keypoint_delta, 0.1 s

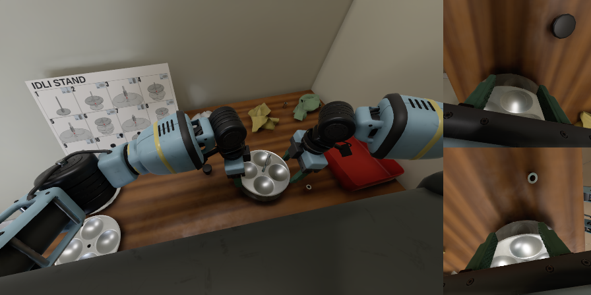R 216 480 274, -18 98 -1, 7 0 -100, 70. L 48 483 262, 17 98 1, -7 0 100, 71. Base. Camera 563, 0 80 60, 100 0 0

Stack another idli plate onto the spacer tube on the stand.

R495508499493498496492498505 L506506498508498497507499506 B500500500
